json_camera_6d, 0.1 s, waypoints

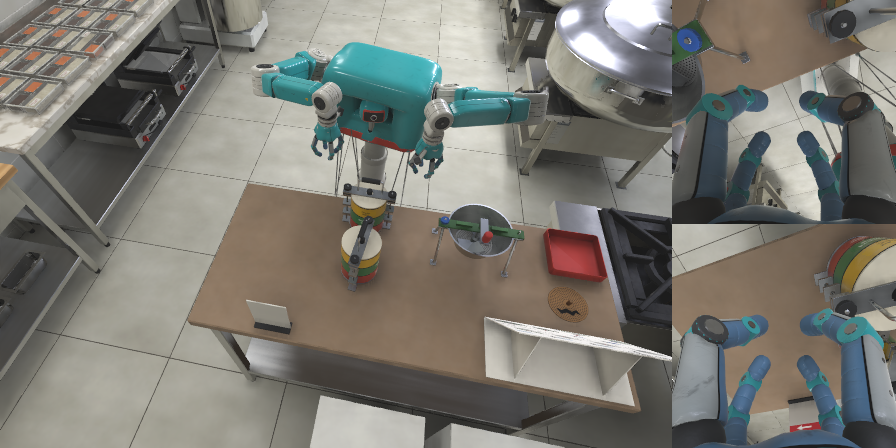R -28 -244 1283, -1 59 81, 29 78 -56, 38, tips 0 -26 123, 26 0 123, 0 25 123, -26 0 123. L 286 -178 1238, -1 59 81, -98 15 -11, 38, tips 0 25 123, 26 0 123, 0 -26 123, -25 0 123. Base. Camera 1201, 0 -59 -81
{"right": {"position": [-0.028, -0.244, 1.283], "rotation": [0.957, -0.230, 0.177, 0.290, 0.776, -0.560], "gripper": 0.038, "thumb": [0.000, -0.026, 0.123], "index": [0.026, 0.000, 0.123], "middle": [0.000, 0.025, 0.123], "ring": [-0.026, 0.000, 0.123]}, "left": {"position": [0.286, -0.178, 1.238], "rotation": [0.186, 0.793, -0.580, -0.983, 0.147, -0.114], "gripper": 0.038, "thumb": [0.000, 0.025, 0.123], "index": [0.026, 0.000, 0.123], "middle": [0.000, -0.026, 0.123], "ring": [-0.025, 0.000, 0.123]}, "base": [0.000, 0.000, 0.000]}

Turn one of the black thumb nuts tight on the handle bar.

{"done": true}
